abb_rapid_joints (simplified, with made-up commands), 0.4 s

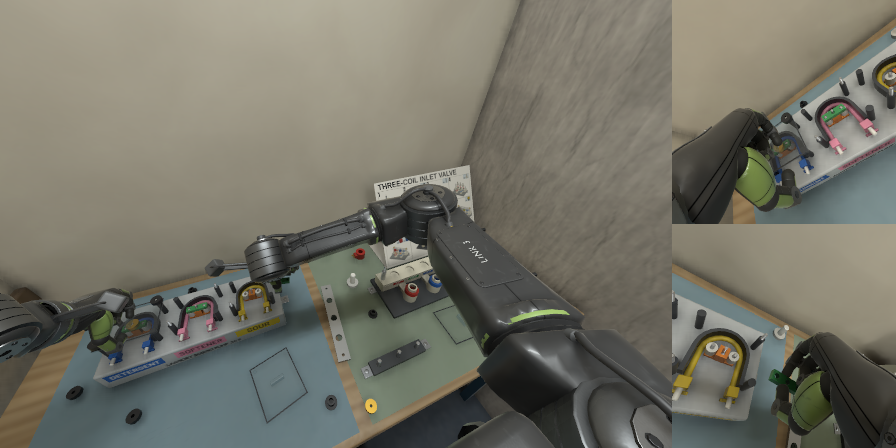R joints 89 19 -101 103 50 -87 103, 503 -35 970, 0 -1 -100, 97 -26 0, 3, tips 17 33 106, 19 59 108, 7 45 64, -10 42 58, -22 41 52. L joints 66 68 -66 123 53 -73 56, 470 270 1011, 0 -1 -100, -100 0 0, 21, tips 17 -22 106, 17 -72 108, 7 -44 74, -10 -40 66, -21 -39 59. Torso joints 471. Base. Camera 104 -31 1453, 73 -30 -61, -37 -93 0
T_ROB_R: MoveAbsJ [89.4,19.5,-101.0,103.3,50.2,-87.1,103.5], v10, fine, tool0;
T_ROB_R: g_MoveTo 3.1;
T_ROB_R: Set_thumb [17.5,33.5,106.1];
T_ROB_R: Set_index [18.6,58.5,108.0];
T_ROB_R: Set_middle [6.5,44.6,64.3];
T_ROB_R: Set_ring [-10.4,41.6,57.5];
T_ROB_R: Set_little [-21.8,41.3,52.3];
T_ROB_L: MoveAbsJ [65.9,67.6,-66.4,122.6,52.9,-73.2,55.7], v10, fine, tool0;
T_ROB_L: g_MoveTo 20.8;
T_ROB_L: Set_thumb [16.9,-21.9,106.2];
T_ROB_L: Set_index [16.6,-71.8,108.0];
T_ROB_L: Set_middle [6.5,-43.8,74.2];
T_ROB_L: Set_ring [-9.5,-40.2,65.7];
T_ROB_L: Set_little [-21.2,-38.9,59.2];
Set_torso [470.7];
Set_base [0.0,0.0,0.0];

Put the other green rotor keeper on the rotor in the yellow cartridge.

T_ROB_R: MoveAbsJ [86.3,8.8,-101.0,86.6,48.9,-74.1,88.7], v300, fine, tool0;
T_ROB_R: g_MoveTo 0.0;
T_ROB_R: Set_thumb [17.5,36.1,104.9];
T_ROB_R: Set_index [18.4,54.7,106.6];
T_ROB_R: Set_middle [6.6,44.7,64.3];
T_ROB_R: Set_ring [-10.6,41.8,57.4];
T_ROB_R: Set_little [-21.2,40.5,52.8];
T_ROB_L: MoveAbsJ [65.9,67.4,-66.4,122.4,52.8,-73.2,55.7], v10, fine, tool0;
T_ROB_L: g_MoveTo 21.0;
T_ROB_L: Set_thumb [17.0,-22.1,106.6];
T_ROB_L: Set_index [16.3,-71.8,108.0];
T_ROB_L: Set_middle [6.5,-43.8,74.3];
T_ROB_L: Set_ring [-9.6,-40.1,65.2];
T_ROB_L: Set_little [-21.1,-38.8,58.6];
Set_torso [473.6];
